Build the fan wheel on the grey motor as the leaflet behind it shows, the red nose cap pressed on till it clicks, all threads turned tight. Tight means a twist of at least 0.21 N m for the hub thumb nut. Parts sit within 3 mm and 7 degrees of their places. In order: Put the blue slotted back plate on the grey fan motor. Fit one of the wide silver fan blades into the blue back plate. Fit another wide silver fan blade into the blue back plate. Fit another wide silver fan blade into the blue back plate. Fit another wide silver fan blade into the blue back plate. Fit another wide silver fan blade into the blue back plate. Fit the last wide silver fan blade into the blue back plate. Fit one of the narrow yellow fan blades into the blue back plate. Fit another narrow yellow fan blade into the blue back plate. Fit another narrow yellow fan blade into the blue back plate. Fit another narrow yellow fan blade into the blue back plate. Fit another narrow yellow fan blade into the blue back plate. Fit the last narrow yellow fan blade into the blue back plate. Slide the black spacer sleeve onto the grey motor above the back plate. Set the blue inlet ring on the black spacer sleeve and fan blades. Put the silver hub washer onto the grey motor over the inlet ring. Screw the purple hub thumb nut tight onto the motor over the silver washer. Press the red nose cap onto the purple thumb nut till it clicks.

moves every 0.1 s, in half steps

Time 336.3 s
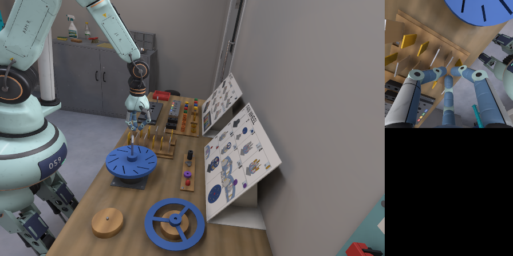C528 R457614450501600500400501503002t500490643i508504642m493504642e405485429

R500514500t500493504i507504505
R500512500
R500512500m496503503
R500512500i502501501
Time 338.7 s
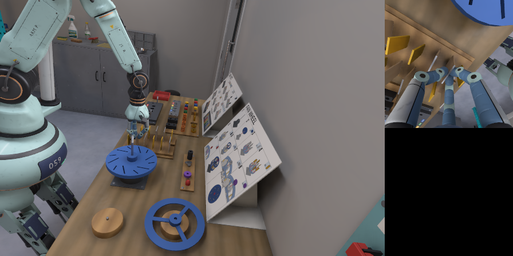C528 R457624450501600500400501502001t500490647i506505646m494505647e412489431

R500498500t500524485i476484479m525484479
R500488500i477484480
R499472499i476485480m523484481
R496448490500504500500t500522486m524485480
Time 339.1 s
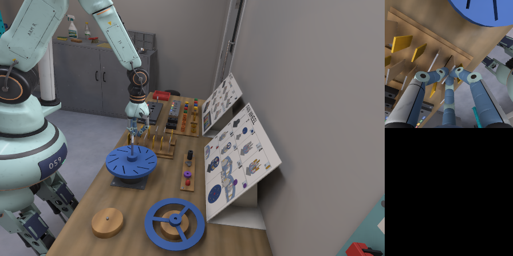C528 R457619450501600500400501503000t500492647i505505646m495505646e410488431

R495430474501510501500
R490424446501518501500
R486428419500528500500
R484436402499534501500
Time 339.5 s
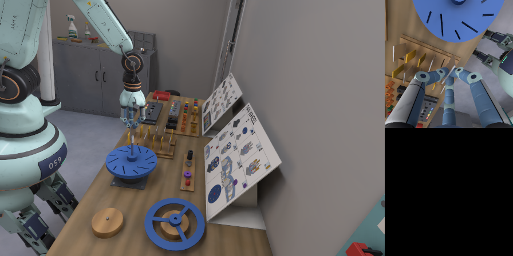C528 R455605439501600501401501516000t500492647i505505646m495505646e396480423

R484448394499538501500
R481462388499540501500
R480472386499542501500
R483488395497538500500
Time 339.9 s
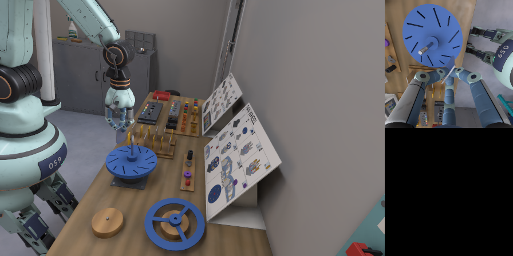C528 R450595412501600501412501547000t500492647i505505646m495505646e385477418

R484506408497532500500
R490524435497522500500
R495534463499514501500
R499532484
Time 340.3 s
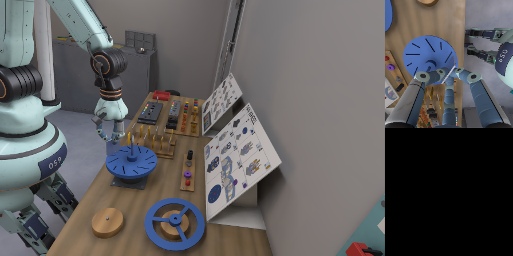C528 R449601400501600500420500560000t500492647i505505646m495505646e387478415

R500524494
R499512499497500500500
hold
hold
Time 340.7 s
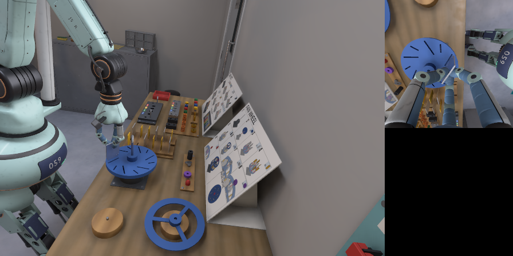C528 R448603400501600499420501560000t500492647i505505646m495505646e389478415

hold
R500506500499500499500
R500510500
R500510500499500499500
R500508500
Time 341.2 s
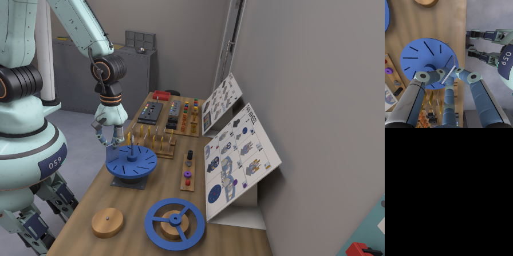C528 R449604400502600498420503560000t500492647i505505646m495505646e390479415

R500508500
R500510500
R500510500
R500510500
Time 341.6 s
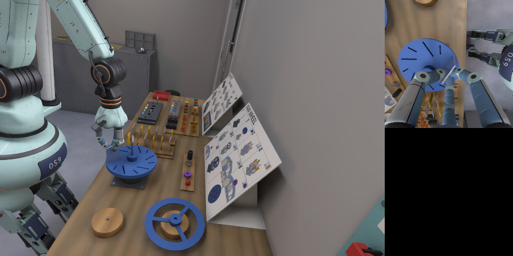C528 R449607400502600498420503560000t500492647i505505646m495505646e391479414

R500510500
R500508500
R500506500
hold
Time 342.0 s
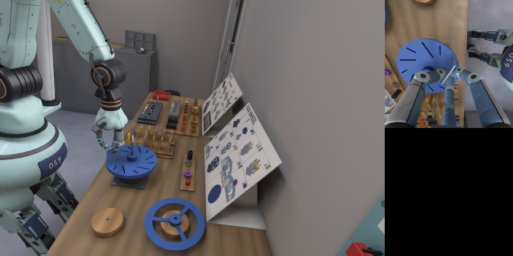C528 R449608400502600498420503560000t500492646i505505646m495505646e393480414

R500500500
hold
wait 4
R500500500t500519488i478486483m522486483
Rt500509495i490493493m510493493
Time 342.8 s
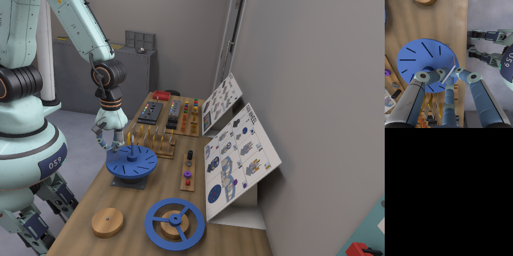C528 R449608400502600498420503560000t500492646i505505646m495505646e392480414

Rt500499500i501500500m499500500
R499498499t500498500i502501500m498501500
Rt500496500i504502500m496502500
R496496498t500493499i506503500m493503500
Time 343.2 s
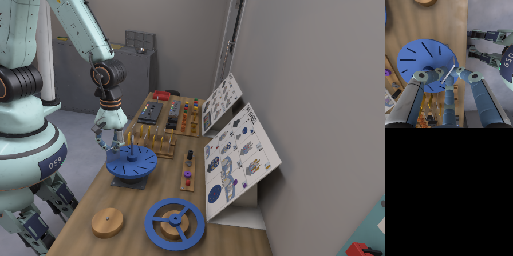C528 R448608399502600498420503560005t500488647i508506646m493506646e392479414

R496486498t500492499i506503500m493503500
R499472501500498500500t500496500i505502501
R501456507
R507446519500494500500
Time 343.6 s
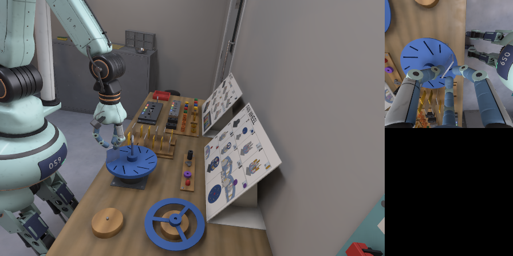C528 R448602400502600498419503559018t500482647i514509647m486509646e387478415

R519454549500482500500i501500500
R529472577501472501500i501500500
R536494598501466501500
R540512608501462501500
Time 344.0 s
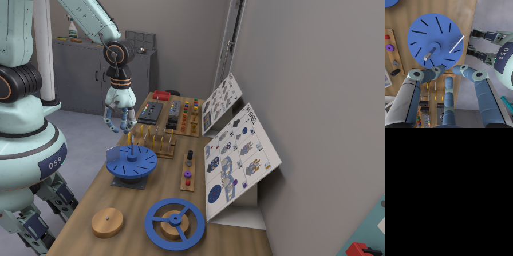C528 R453595415502600498410503543018t500482647i515509647m486509646e385477418

R540526608501462501500m499499500
R539538607503462500500
R536550601503466500500
R533562593503468500500
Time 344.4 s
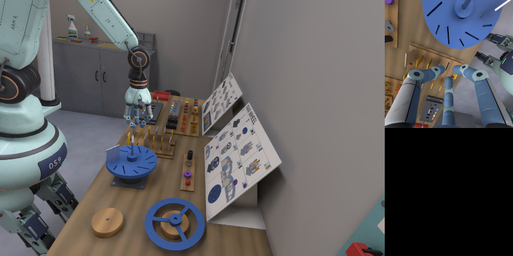C528 R462602438501600499401502517018t500482647i515509647m485508646e399482424

R525572570503476500500
R516576546503484500500
R508568523503492500500
R501552507
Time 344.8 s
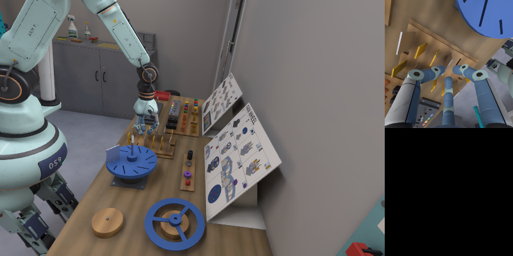C528 R466618450500600500400500503018t500482647i515509647m485508646e412489430

R500536500
R500524500
R500512500
hold
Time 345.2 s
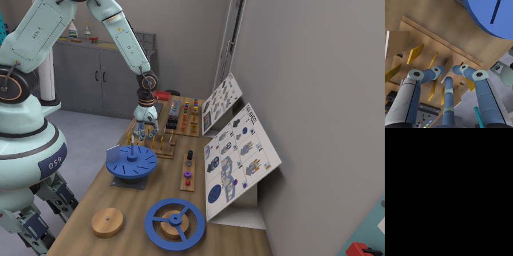C528 R466623450501600500400501503018t500482647i515509647m485508646e416492431

hold
R500502500t500505500i496497500m504498500
R503504500
R503502500500498500500t500506500i495497500
R500500500t500506500i495497500m504498500
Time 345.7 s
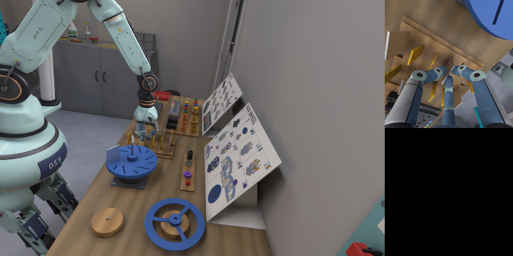C528 R466624450501600500400501503010t500487647i511506647m488506646e416492431

Rt500505500i495497500m504498500
Rt500501499i495497499m504498500
Rt500500499i499499499m505497500
Rm505497500
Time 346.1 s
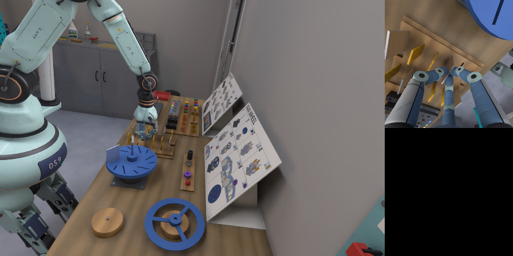C528 R466624450501600500400501502004t500488647i507505647m492505647e416492431

Rm505497499
R500498500t500509496i489493494m508494494
R500488500t500517491i480488487m517489486
R499474499500502500500t500523486i473484479m524485479
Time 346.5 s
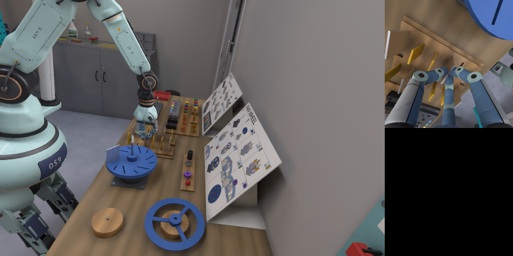C528 R466623450501600500400501503001t500489647i507504646m494504647e416492431

R497452491500510500500t500521487
R493434481500526500500
R484426460500556500500
R475430439500586500500
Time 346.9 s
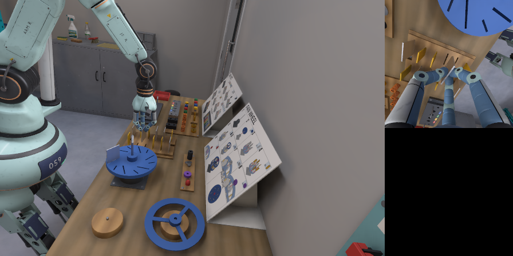C528 R464610445501600501403501525000t500490646i505504645m495503646e405485427

R471442426500600500500
R469454421499604501500
R469468424499604501500
R471478426499604501500
